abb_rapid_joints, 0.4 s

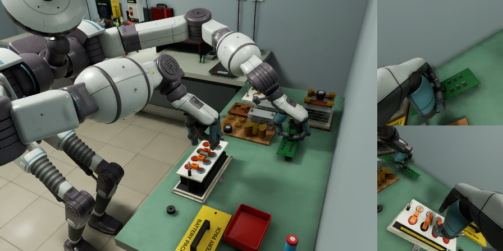R joints 142 36 -99 117 63 -80 87, 729 -16 133, 0 0 -100, 100 -2 0, 23, tips 21 28 154, 23 88 155, 9 54 93. L joints 136 44 -110 85 64 -50 58, 955 260 29, 6 1 -100, -100 -5 -6, 2, tips 24 -41 133, 27 -73 135, 9 -56 79. Torso joints 266. Base. Camera 1040 -680 674, -40 74 -54, 89 45 -5
T_ROB_R: MoveAbsJ [141.8,35.6,-99.3,117.0,63.1,-80.2,86.6], vmax, fine, tool0;
T_ROB_R: g_MoveTo 23.1;
T_ROB_R: Set_thumb [21.2,27.5,153.7];
T_ROB_R: Set_index [22.5,87.7,154.5];
T_ROB_R: Set_middle [8.8,54.3,93.1];
T_ROB_L: MoveAbsJ [136.1,43.7,-110.4,84.8,63.8,-50.0,57.8], vmax, fine, tool0;
T_ROB_L: g_MoveTo 2.5;
T_ROB_L: Set_thumb [24.3,-41.3,132.6];
T_ROB_L: Set_index [26.9,-72.8,134.9];
T_ROB_L: Set_middle [8.7,-55.7,79.1];
Set_torso [266.4];
Set_base [0.0,0.0,0.0];

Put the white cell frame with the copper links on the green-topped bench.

T_ROB_R: MoveAbsJ [139.8,35.5,-101.4,117.4,60.0,-78.5,88.2], vmax, fine, tool0;
T_ROB_R: Set_thumb [21.0,27.5,153.8];
T_ROB_R: Set_index [21.6,88.0,155.2];
T_ROB_R: Set_middle [8.8,54.3,93.2];
T_ROB_L: MoveAbsJ [136.0,43.6,-110.4,84.7,63.8,-50.0,57.8], vmax, fine, tool0;
T_ROB_L: g_MoveTo 0.0;
T_ROB_L: Set_thumb [24.8,-47.2,130.2];
T_ROB_L: Set_index [28.1,-65.9,131.6];
T_ROB_L: Set_middle [8.7,-54.9,79.7];
Set_base [-0.1,0.1,0.0];
